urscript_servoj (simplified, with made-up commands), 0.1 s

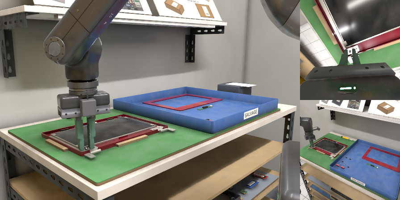R joints -8 52 83 0 44 46, 591 10 830, 0 0 -100, -60 -80 0, 13. Torso joints 462. Base. Camera 179 532 1064, 42 -89 -20, -91 -42 0
servoj([-0.1438, 0.9090, 1.4555, -0.0047, 0.7749, 0.7968])
rq_move(225)
set_torso([0.462])
set_base([0.000, 0.000, 0.0000])

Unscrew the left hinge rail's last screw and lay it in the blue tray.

servoj([-0.1435, 0.9098, 1.4546, -0.0046, 0.7766, 0.7947])
rq_move(255)
